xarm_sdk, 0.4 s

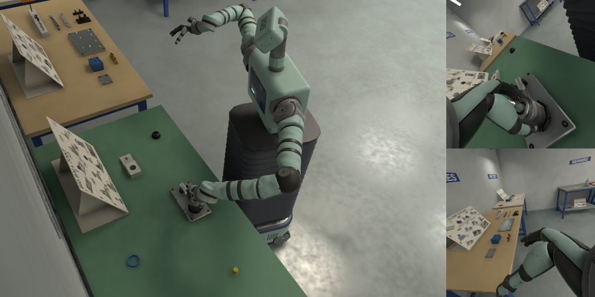R 358 -458 1148, 78 9 -62, 1 -99 -13, 81, tips 13 -10 103, 18 89 104, 3 90 105. L 448 319 885, -1 1 -100, -36 93 2, 48, tips 13 -9 105, 20 -69 105, 6 -69 106. Base. Camera 717 1207 2235, -25 -62 -74, -95 30 8
right.set_servo_cartesian([357.5, -458.4, 1148.4, -168.5, -50.9, -8.3])
right.set_gripper_position(850)
right.move_thumb(12.6, -10.3, 103.3)
right.move_index(17.8, 89.0, 104.3)
right.move_middle(3.4, 89.6, 105.3)
left.set_servo_cartesian([447.5, 319.0, 885.3, 179.0, -0.3, -159.0])
left.set_gripper_position(507)
left.move_thumb(12.9, -8.6, 104.7)
left.move_index(20.0, -69.5, 105.4)
left.move_middle(5.5, -69.0, 105.7)
base.move(0.0, 0.0, 0.0)

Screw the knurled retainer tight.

right.set_servo_cartesian([357.9, -459.5, 1148.0, -168.6, -50.9, -8.2])
left.set_servo_cartesian([447.2, 317.2, 886.8, 179.8, -0.1, -138.4])
left.set_gripper_position(300)
left.move_thumb(13.1, -16.0, 104.8)
left.move_index(19.3, -64.9, 105.5)
left.move_middle(5.7, -64.3, 105.0)
base.move(0.0, -0.1, 0.0)
